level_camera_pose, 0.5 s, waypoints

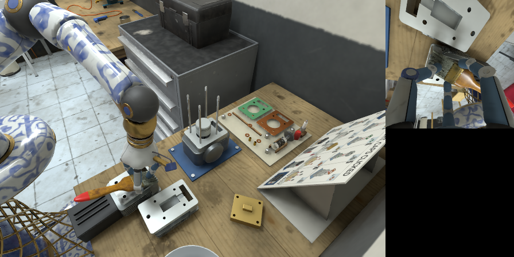R -171 516 296, -21 97 -11, -83 -24 -51, 44, tips 0 -27 147, 30 10 149, -30 11 148. Base. Camera 622, -3 73 68, 100 4 0
R457629324479597489417476449044t500500500i500500500m500500500 B500500500

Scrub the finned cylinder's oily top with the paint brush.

R441629314478597489417475449026t500507498i473496490m527495490
